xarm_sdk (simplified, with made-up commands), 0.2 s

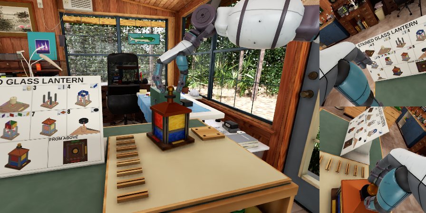R 795 -361 220, 0 -1 -100, 65 76 -1, 36, tips 21 29 153, 34 86 155, 9 85 154. L 739 171 348, 0 0 -100, -100 0 0, 119, tips 22 14 152, 30 -130 154, 6 -130 154. Base. Camera 319 20 311, 79 -55 -26, -57 -82 0
right.set_servo_cartesian([795.2, -360.6, 220.2, -179.5, 0.1, 139.5])
right.set_gripper_position(255)
right.move_thumb(21.1, 29.5, 153.2)
right.move_index(33.6, 86.1, 154.7)
right.move_middle(9.2, 85.2, 154.2)
left.set_servo_cartesian([739.3, 170.6, 348.1, -180.0, 0.0, -90.0])
left.set_gripper_position(850)
left.move_thumb(21.5, 13.6, 151.9)
left.move_index(29.9, -129.6, 153.6)
left.move_middle(5.8, -130.1, 154.5)
base.move(0.0, 0.0, 0.0)

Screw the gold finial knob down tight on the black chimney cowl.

right.set_servo_cartesian([796.2, -359.7, 220.8, -179.8, -0.3, 160.6])
right.set_gripper_position(147)
right.move_thumb(21.0, 35.1, 153.2)
right.move_index(33.6, 80.4, 154.7)
right.move_middle(9.2, 80.5, 154.2)
left.set_servo_cartesian([739.5, 171.0, 347.6, -180.0, 0.0, -90.0])
